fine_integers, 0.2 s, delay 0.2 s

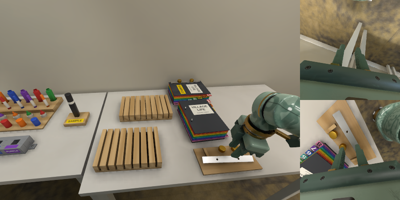R 362 -362 922, 11 1 -99, -88 46 -9, 28. L 293 149 662, 19 -22 -96, 8 97 -21, 28. Base. Head -12 37. Camera 171 -19 1336, 78 -17 -60, -21 -98 0
36167,-36159,92218,-15792,25959,-746,2840,29341,14870,66198,900,29181,-3222,2850,0,0,0,-2143,6494

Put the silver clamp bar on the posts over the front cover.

36370,-34981,92014,-19512,24488,-139,2840,29356,14887,66178,899,29184,-3233,2850,3,9,0,-2144,6499
